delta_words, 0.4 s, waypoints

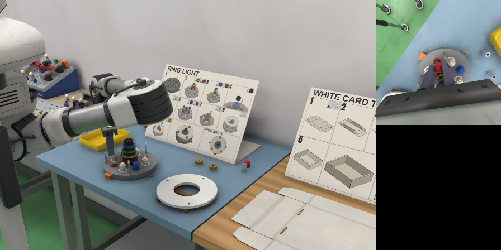R -265 587 1208, 0 100 0, -29 0 96, 20. Base. Camera 668, -1 38 92, 100 2 0

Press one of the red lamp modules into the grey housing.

R right 7 down 23 near 5 tipaway 0 close 20 B500500500
